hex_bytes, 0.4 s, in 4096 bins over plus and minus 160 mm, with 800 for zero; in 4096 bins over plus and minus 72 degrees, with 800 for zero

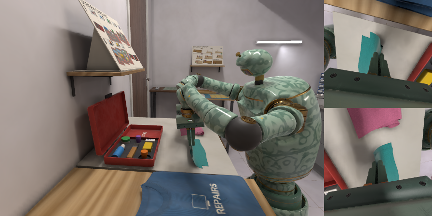R 147 332 943, 13 99 1, 99 -13 -10, 3. L 128 330 714, 11 99 -2, -99 11 10, 3. Base. Camera 427, 0 24 97, 100 -1 0

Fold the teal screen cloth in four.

7EF4249F96E38017FBF85803BD9A09922801801F86800800800
